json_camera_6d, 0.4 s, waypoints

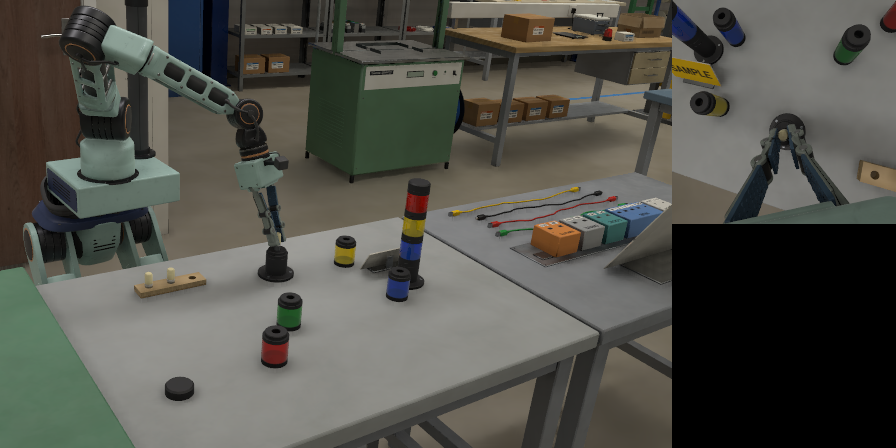R -137 25 1699, 22 94 24, -46 32 -83, 15. Camera 787, 8 -92 -39
{"arm": {"position": [-0.137, 0.025, 1.699], "rotation": [0.859, -0.072, -0.507, -0.462, 0.319, -0.828], "gripper": 0.015}}

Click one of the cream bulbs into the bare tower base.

{"arm": {"position": [-0.137, 0.034, 1.702], "rotation": [0.859, -0.072, -0.507, -0.461, 0.319, -0.828], "gripper": 0.000}}
